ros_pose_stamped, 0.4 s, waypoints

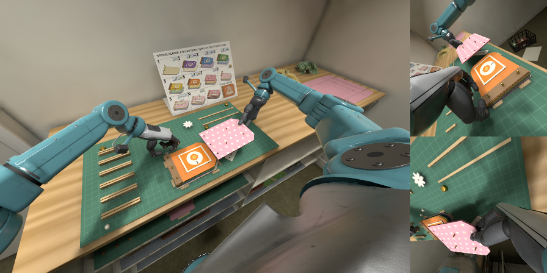R 415 -425 97, -27 96 -8, -1 -8 -100, 0, tips 16 39 124, 21 52 126, 4 53 124. L 495 -127 59, -7 3 -100, 15 99 2, 13, tips 17 -27 107, 17 -67 108, 6 -43 74. Base. Head -37 47. Camera 151 -48 494, 54 -41 -73, -60 -80 0
right_pose: {position: {x: 0.4153, y: -0.4255, z: 0.0966}, orientation: {x: -0.729, y: -0.089, z: 0.102, w: 0.671}}
right_gripper: {position: 0.0000}
right_thumb: {thumb_x: 0.0157, thumb_y: 0.0395, thumb_z: 0.1243}
right_index: {index_x: 0.0206, index_y: 0.0516, index_z: 0.1256}
right_middle: {middle_x: 0.0041, middle_y: 0.0529, middle_z: 0.1244}
left_pose: {position: {x: 0.4946, y: -0.1265, z: 0.0591}, orientation: {x: -0.074, y: -0.997, z: -0.011, w: 0.035}}
left_gripper: {position: 0.0131}
left_thumb: {thumb_x: 0.0171, thumb_y: -0.0270, thumb_z: 0.1069}
left_index: {index_x: 0.0173, index_y: -0.0668, index_z: 0.1080}
left_middle: {middle_x: 0.0063, middle_y: -0.0433, middle_z: 0.0737}
base: {forward: 0.0000, left: 0.0000, turn_left: 0.000}
head: {pan: -0.644, tilt: 0.821}

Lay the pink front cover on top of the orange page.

right_pose: {position: {x: 0.4151, y: -0.4255, z: 0.0968}, orientation: {x: -0.728, y: -0.089, z: 0.102, w: 0.672}}
right_thumb: {thumb_x: 0.0212, thumb_y: 0.0740, thumb_z: 0.1064}
right_index: {index_x: 0.0187, index_y: 0.0267, index_z: 0.1119}
right_middle: {middle_x: 0.0050, middle_y: 0.0441, middle_z: 0.1192}
left_pose: {position: {x: 0.4942, y: -0.1263, z: 0.0672}, orientation: {x: -0.074, y: -0.997, z: -0.010, w: 0.036}}
left_gripper: {position: 0.0130}
left_thumb: {thumb_x: 0.0170, thumb_y: -0.0270, thumb_z: 0.1069}
left_index: {index_x: 0.0182, index_y: -0.0665, index_z: 0.1080}
left_middle: {middle_x: 0.0063, middle_y: -0.0436, middle_z: 0.0742}
base: {forward: 0.0000, left: -0.0006, turn_left: 0.000}
